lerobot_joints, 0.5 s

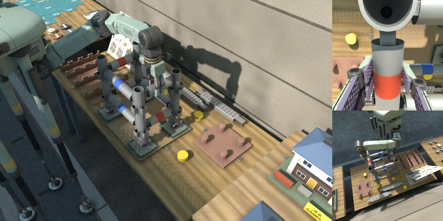R joints 34 115 84 76 72 103 -94, 387 -547 1018, 8 -1 -100, 32 95 1, 41. Torso joints 603. Base. Camera -365 -1079 1770, 61 39 -69, 54 -84 0
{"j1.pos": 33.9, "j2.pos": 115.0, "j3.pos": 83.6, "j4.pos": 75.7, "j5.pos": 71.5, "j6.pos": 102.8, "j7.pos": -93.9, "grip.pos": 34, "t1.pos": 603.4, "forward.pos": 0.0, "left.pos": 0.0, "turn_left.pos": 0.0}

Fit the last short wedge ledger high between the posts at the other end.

{"j1.pos": 32.8, "j2.pos": 112.9, "j3.pos": 84.9, "j4.pos": 79.1, "j5.pos": 72.8, "j6.pos": 100.1, "j7.pos": -95.3, "grip.pos": 26, "t1.pos": 603.5, "forward.pos": 0.1, "left.pos": 0.0, "turn_left.pos": 0.0}
